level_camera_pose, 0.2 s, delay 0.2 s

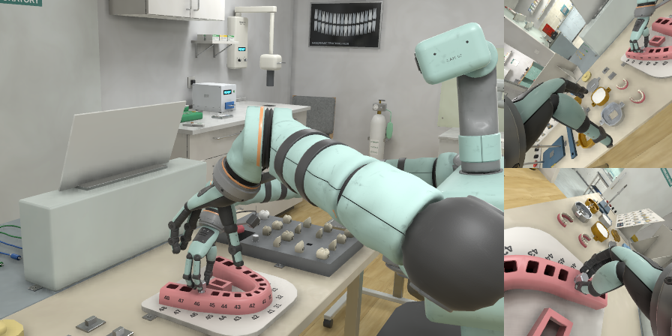R -95 491 1032, 0 100 -2, -57 -1 -82, 16, tips 13 25 105, 20 53 105, 5 53 105. L -55 289 705, 0 100 0, 86 0 -52, 81, tips 13 10 103, 18 -89 104, 3 -90 105. Base. Camera 556, 1 23 97, 100 -2 0
R476623508500600498443499418016t500500500i500500500m500500500 L486572426500600500586500448081t500500500i500500500m500500500 B500500500

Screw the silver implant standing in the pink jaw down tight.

R476623508500600498447498415000t504536482i497482493m499483492
